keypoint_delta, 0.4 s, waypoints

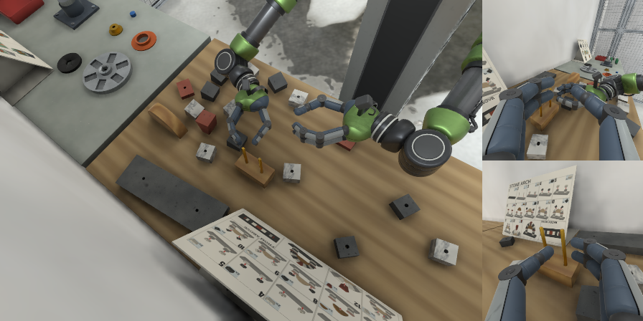R -67 643 351, -14 8 -99, -99 0 14, 26, tips 0 -22 146, 12 20 147, -12 20 147. L 60 534 328, -99 9 14, 14 0 99, 25, tips 0 22 146, 12 -21 147, -12 -21 147. Base. Camera 739, -12 91 41, 99 13 0

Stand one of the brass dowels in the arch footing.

R495503470492501501505501499t500504500i500497500m500497500 L500500500500500504499500495t500500500i500500500m500500500
